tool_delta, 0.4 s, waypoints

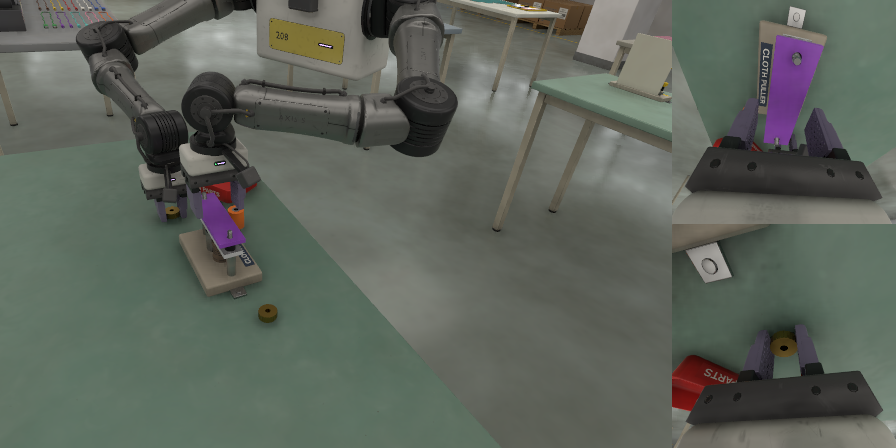R -292 524 790, 0 100 0, -86 0 -51, 29. L -162 408 649, 0 100 0, -86 0 -51, 59. Base. Camera 539, 5 55 83, 100 -9 0

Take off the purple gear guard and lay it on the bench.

R500500500500500500514 L499501525499500500500 B500500500
